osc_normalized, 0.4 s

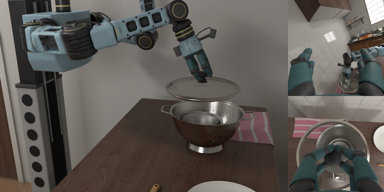R 668 -200 237, 43 4 -90, 8 -100 -1, 0, tips 20 -10 127, 19 4 128, -19 2 128, -19 -17 128. L 464 -12 590, 53 -85 5, -73 -49 -48, 112, tips 19 66 131, 19 -66 131, -19 -66 131, -19 66 131. Camera 780 -1188 496, -29 90 -31, 95 30 -2

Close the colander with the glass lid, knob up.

[0.078, -0.088, -0.072, 0.011, -0.001, -0.042, 1.00, 0.000, 0.000, 0.000, 0.000, 0.000, 0.000, 0.000, 0.000, 0.000, 0.000, 0.000, 0.000, 0.000, 0.000, 0.000, 0.000, 0.000, 0.000, -1.00, 0.000, 0.000, 0.000, 0.000, 0.000, 0.000, 0.000, 0.000, 0.000, 0.000, 0.000, 0.000]
